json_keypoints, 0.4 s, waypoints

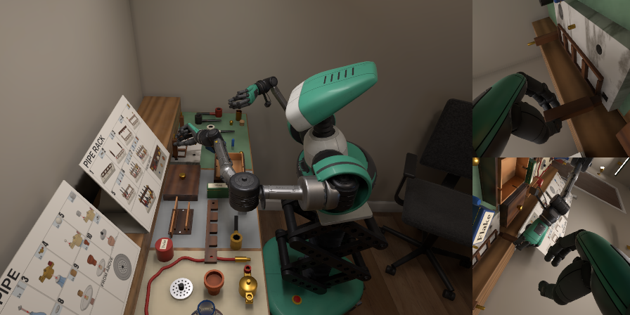R 417 -380 220, 97 4 -25, -3 100 5, 32, tips 15 23 124, 23 70 125, 7 70 125, -10 40 66, -21 39 60. L 650 -198 116, 91 -1 -41, 0 100 -3, 15, tips 14 -31 124, 23 -61 125, 6 -61 125, -10 -43 56, -22 -42 51. Base. Camera 452 928 867, -4 -81 -59, -100 2 5
{"right": {"points": [300.6, -384.8, 249.4, 417.6, -405.4, 218.6, 416.0, -353.9, 221.2], "thumb": [14.5, 23.3, 124.2], "index": [23.4, 70.2, 125.0], "middle": [6.5, 69.6, 124.8], "ring": [-9.9, 40.3, 65.7], "little": [-21.5, 38.7, 59.8]}, "left": {"points": [540.1, -197.2, 164.8, 649.6, -181.0, 115.3, 649.6, -215.7, 116.3], "thumb": [14.3, -31.2, 123.8], "index": [23.4, -60.7, 125.2], "middle": [5.9, -61.2, 125.4], "ring": [-10.4, -43.2, 55.7], "little": [-21.9, -41.5, 51.0]}, "base": [0.0, 0.0, 0.000]}

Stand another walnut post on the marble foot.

{"right": {"points": [300.6, -384.9, 249.4, 417.6, -405.4, 218.6, 416.0, -354.1, 221.2], "thumb": [14.7, 23.4, 124.3], "index": [23.4, 70.2, 124.9], "middle": [6.5, 69.7, 124.7], "ring": [-9.9, 41.1, 64.9], "little": [-21.3, 38.7, 59.8]}, "left": {"points": [539.3, -196.3, 153.4, 649.0, -188.6, 104.1, 648.9, -208.6, 104.9], "thumb": [15.8, -49.3, 117.9], "index": [22.0, -51.4, 122.1], "middle": [5.5, -52.7, 122.0], "ring": [-10.6, -43.6, 55.4], "little": [-21.3, -41.0, 50.7]}}
